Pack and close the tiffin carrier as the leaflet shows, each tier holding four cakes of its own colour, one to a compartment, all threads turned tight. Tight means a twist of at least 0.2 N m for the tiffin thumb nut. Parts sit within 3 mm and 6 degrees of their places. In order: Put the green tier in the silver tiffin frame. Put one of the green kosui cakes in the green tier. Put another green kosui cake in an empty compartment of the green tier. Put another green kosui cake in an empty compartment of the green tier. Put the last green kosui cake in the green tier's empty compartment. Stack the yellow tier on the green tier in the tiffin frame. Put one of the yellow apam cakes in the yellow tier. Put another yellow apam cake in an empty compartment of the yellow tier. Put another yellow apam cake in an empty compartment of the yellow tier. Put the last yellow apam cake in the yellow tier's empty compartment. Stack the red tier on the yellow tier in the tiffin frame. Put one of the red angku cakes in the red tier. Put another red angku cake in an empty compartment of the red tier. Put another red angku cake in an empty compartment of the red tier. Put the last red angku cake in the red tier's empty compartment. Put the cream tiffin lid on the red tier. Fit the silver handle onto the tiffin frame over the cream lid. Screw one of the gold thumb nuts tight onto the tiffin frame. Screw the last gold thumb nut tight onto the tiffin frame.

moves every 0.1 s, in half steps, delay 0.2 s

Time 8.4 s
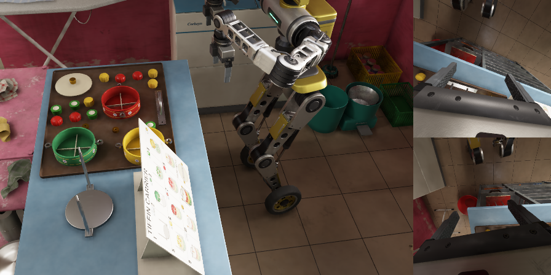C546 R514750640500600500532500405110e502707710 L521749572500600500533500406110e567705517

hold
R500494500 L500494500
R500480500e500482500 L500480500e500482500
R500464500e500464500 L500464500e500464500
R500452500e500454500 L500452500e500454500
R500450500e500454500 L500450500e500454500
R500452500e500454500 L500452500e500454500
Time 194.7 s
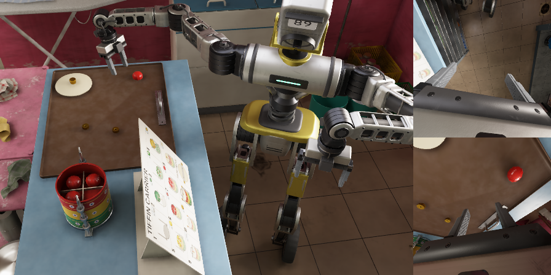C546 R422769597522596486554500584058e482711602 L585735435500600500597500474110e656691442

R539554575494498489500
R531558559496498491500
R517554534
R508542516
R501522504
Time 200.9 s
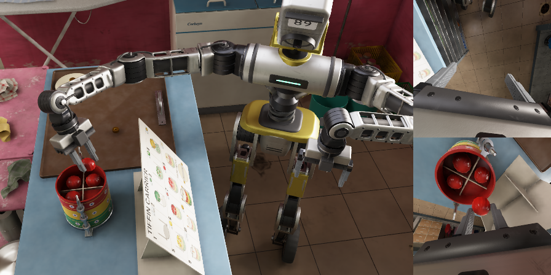C546 R422742447532593479557499582038e448705515 L585735434500600500597500474110e656691442

hold
hold
hold
R502514499
R502530499
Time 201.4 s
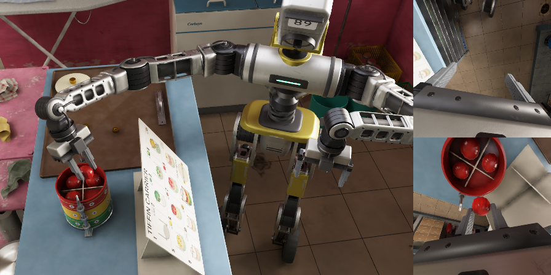C546 R423740441531593478558500582038e452703507 L585735435500600500597500474110e656691442

R503554501
R501572502
R500582500
R500580500
R500566500
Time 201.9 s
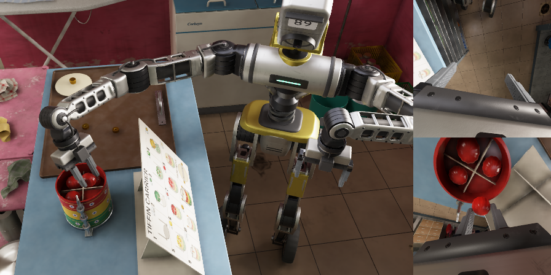C546 R423751441531593478558500582038e451708509 L585735435500600500597500474110e656691442

R500550500
R500536500
R500526500
R500514500
R500506500501500502511
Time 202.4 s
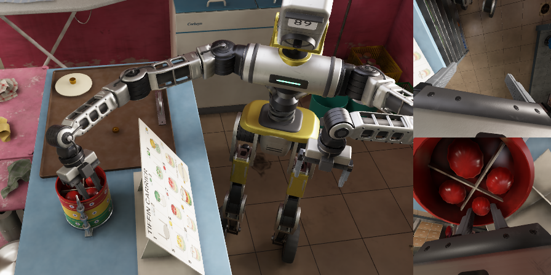C546 R423767441531593478558500582038e451715510 L585735435500600500597500474110e656691442

hold
hold
hold
hold
hold
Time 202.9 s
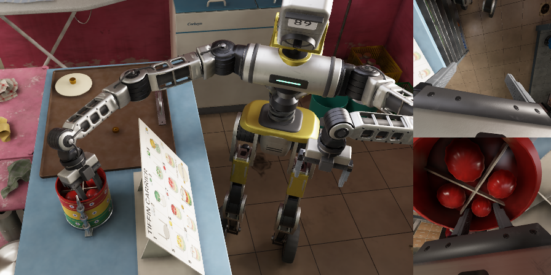C546 R423769441530593479558500582049e451715510 L585735435500600500597500474110e656691442

R500482500
R499462503
R495438515
R490426530
R483428556
R475438580
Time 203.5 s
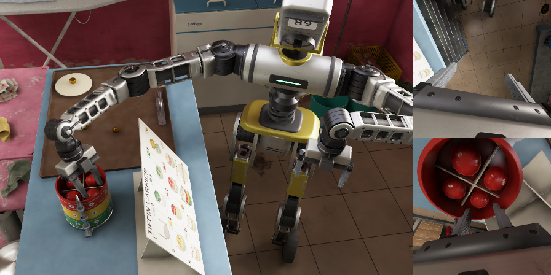C546 R423759443530593479558500582049e450713511 L585735434500600500597500474110e656691442

R469446593503498503500
R468450596506496511500
R467458598509494514500
R466466603512494515500
R463478606512496515500
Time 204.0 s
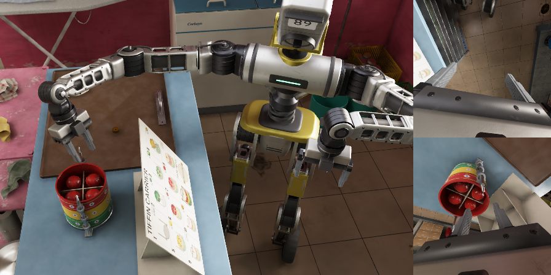C546 R415744465525595482556501583049e446707528 L585735435500600500597500474110e656691442

R463490606512496515500
R463504606510494515500
R463514606510494515500
R463524606510496515500
R463532604510496515500
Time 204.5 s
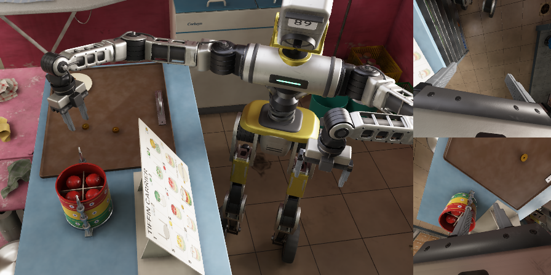C546 R406741493512599492552500585049e446706546 L585735435500600500597500474110e656691442

R464536602510494515500e517504566
R464536602510494515500e519506561
R464534602508496516500e523506562
R464534602508496516500e527502558
R464536602508496516500e524500551
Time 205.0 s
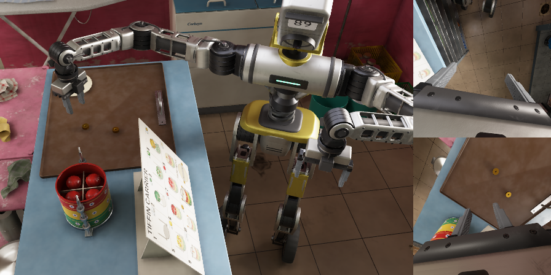C546 R396749520498600501548500587049e450707564 L585735435500600500597500474110e656691442

R464536602510496515500e527500548
R464534602508496516500e525502544
R464534602508496516500
R464534602508496516500
R464534602508496516500
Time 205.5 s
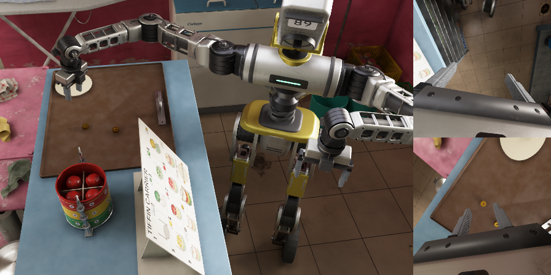C546 R386759548484598508545500589049e457707578 L585735435500600500597500474110e656691442

R464534602506496517500
R464534602506494517500e519514523 Le500500500
R464532602508494516500e517518517
R463532600508496516500e512520510
R464534602506496517500e504524505
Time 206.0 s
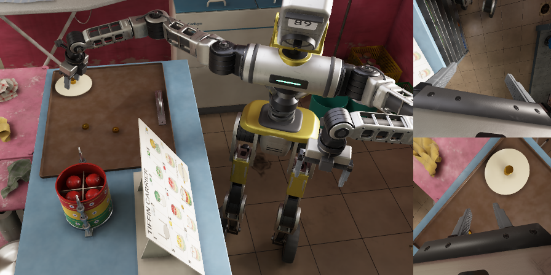C546 R377768575469594514541500591049e463708585 L585735435500600500597500474110e656691442

R465536599506496517500
R469542587506496517500
R473550570505496513500
R482548543503498507500
R490538519501500504500
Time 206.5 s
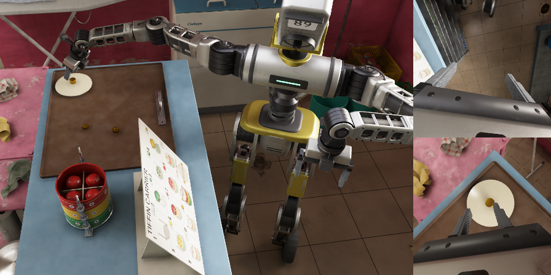C546 R368778600456588518537500593049e463715586 L585735435500600500597500474110e656691442

R496520501
hold
hold
R500500500
R500504500
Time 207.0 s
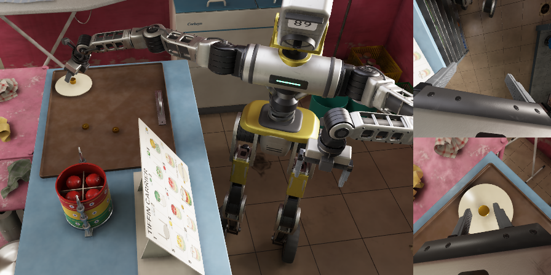C546 R366785604454587519537500593049e461721582 L585735435500600500597500474110e656691442

R500514500
R501526502
R501532502
R500528500
R499516498
hold
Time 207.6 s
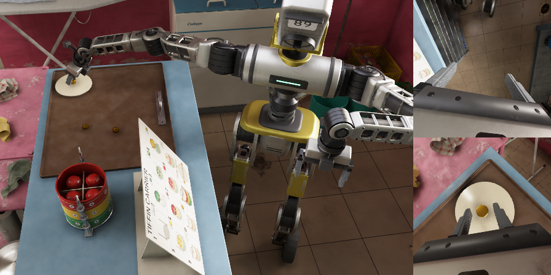C546 R367790605454587519537500593049e460723580 L585735435500600500597500474110e656691442

hold
R500502500500500500460
R500502500500500500460
R501504502500500500470
hold
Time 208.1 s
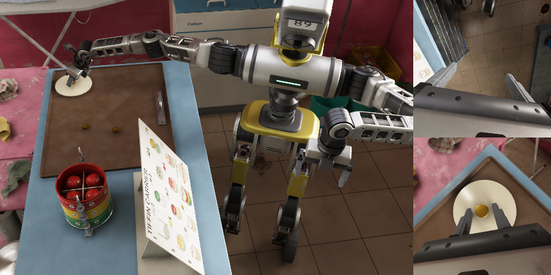C546 R367791604453586519537500593030e460725579 L585735435500600500597500474110e656691442

hold
hold
R500486500
R500466500
R500436496
R505416485e520454535
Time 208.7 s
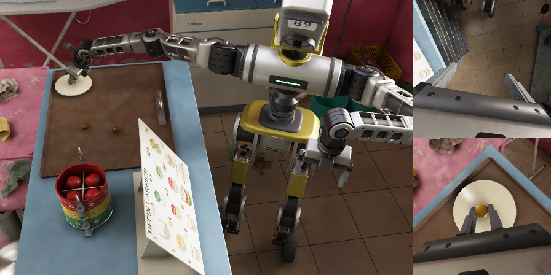C546 R367790604454587519537500593027e460724580 L585735435500600500597500474110e656691442

R514416458e524452540
R520428430
R526446411
R529458401
R530464399e504474505
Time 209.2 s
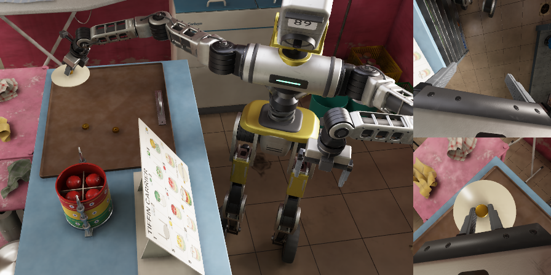C546 R370770594453586519537499593027e466712589 L585735435500600500597500474110e656691442

R529464397e500486500
R529462397
R529462397
R530464399499500498500
R529464397
